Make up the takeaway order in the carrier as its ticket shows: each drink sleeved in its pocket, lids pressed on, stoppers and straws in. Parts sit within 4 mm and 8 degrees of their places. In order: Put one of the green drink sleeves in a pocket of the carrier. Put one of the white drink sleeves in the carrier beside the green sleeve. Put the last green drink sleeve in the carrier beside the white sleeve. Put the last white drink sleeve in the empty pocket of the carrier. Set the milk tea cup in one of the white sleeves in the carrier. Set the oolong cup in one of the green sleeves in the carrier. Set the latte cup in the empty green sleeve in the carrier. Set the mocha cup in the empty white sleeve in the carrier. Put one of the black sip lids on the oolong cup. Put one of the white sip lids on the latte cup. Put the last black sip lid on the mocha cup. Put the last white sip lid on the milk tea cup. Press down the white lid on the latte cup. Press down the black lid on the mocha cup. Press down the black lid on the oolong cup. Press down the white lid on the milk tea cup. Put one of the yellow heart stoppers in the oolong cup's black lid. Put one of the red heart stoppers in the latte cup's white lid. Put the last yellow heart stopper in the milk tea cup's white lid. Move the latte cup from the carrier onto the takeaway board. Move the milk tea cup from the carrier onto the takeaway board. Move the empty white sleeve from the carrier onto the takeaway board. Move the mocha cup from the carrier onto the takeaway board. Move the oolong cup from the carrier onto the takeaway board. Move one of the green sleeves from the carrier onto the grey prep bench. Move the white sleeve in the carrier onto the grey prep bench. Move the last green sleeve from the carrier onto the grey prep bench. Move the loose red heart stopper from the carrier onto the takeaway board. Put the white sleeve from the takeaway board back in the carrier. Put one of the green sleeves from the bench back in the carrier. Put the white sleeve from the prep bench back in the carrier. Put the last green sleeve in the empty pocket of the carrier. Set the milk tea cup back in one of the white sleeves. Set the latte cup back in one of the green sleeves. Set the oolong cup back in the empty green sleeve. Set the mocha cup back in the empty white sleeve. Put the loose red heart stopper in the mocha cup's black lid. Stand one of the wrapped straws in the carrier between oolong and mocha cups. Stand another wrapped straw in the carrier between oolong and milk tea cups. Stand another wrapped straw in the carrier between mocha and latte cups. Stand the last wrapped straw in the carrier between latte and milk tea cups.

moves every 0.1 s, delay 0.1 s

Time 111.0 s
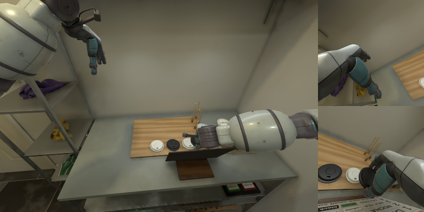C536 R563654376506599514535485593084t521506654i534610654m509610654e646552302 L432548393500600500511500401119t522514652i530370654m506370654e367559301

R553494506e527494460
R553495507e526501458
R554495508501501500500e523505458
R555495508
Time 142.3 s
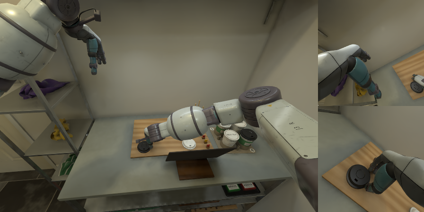C536 R484677389500600502475498597048t521524653i534592655m509592654e589566339 L432548393500600500511500401119t522514652i530370654m506370654e367559301

hold
hold
R500497499500503500500t500497500i500504500m500503500
R499494499501507500500t500493500i500507500m500507500
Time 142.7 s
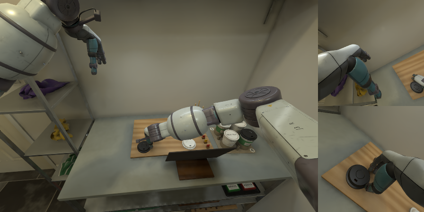C536 R483677389500600502475498597048t521524653i534592655m509592654e589566339 L432548393500600500511500401119t522514652i530370654m506370654e367559301

R498492499501510500500t500490500i500510500m500510500
R497492498500512499500t500489500i500511500m500511500
R494491497500513499500t500489500i500511500m500511500e487499504
R492491495501514500500t500489500i500511500m500511500e484500505
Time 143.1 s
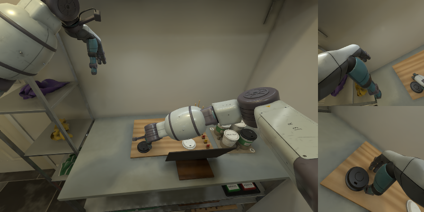C536 R483674388500600503489497599067t521515653i534602655m509602654e587567339 L432548393500600500511500401119t522514652i530370654m506370654e367559301

R491490495501516500500t500488500i500511500m500511500e481503505
R490491494500518499500t500488500i500511500m500511500e478505504
R489491494500518499500t500490500i500509500m500509500e476505504
R490493494501516499500e477505504
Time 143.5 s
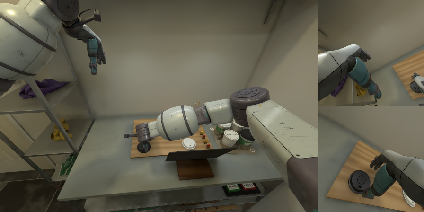C536 R480670386500600503509497599092t521502653i534615655m509615655e580568341 L432548393500600500511500401119t522514652i530370654m506370654e367559301

R492496494501513499500
R493496496500511499500
R494497498500509499500
R495500497500507499500
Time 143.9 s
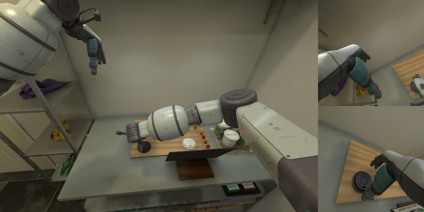C536 R476667384502600504534496594107t521494653i534622655m509622655e572570342 L432548393500600500511500401119t522514652i530370654m506370654e367559301

R496502497500507500500
R497503498500507500500
R497505498500506500500
R498505499501506500500
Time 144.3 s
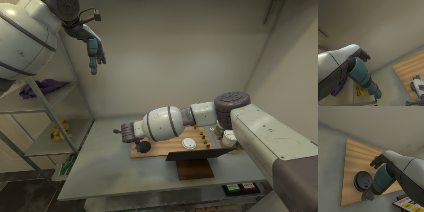C536 R474668383502600503544496590107t521494653i534622655m509622655e568573342 L432548393500600500511500401119t522514652i530370654m506370654e367559301

R500504500501506500500e491503500
R500504500500505499500
hold
R499501499500501500500
